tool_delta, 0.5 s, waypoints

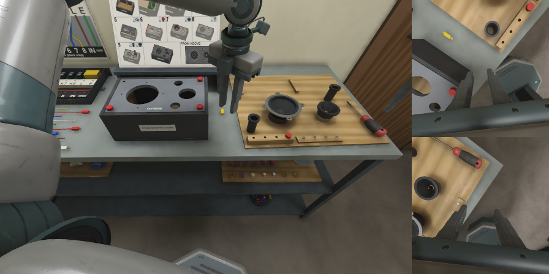R 532 342 362, 0 100 0, 44 0 -90, 62. L 66 359 425, -1 100 -1, 72 0 -70, 32. Base. Camera 1322, 0 77 64, 100 0 0

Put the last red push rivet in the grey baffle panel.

R500500500 L630651534500501500500 B500500500
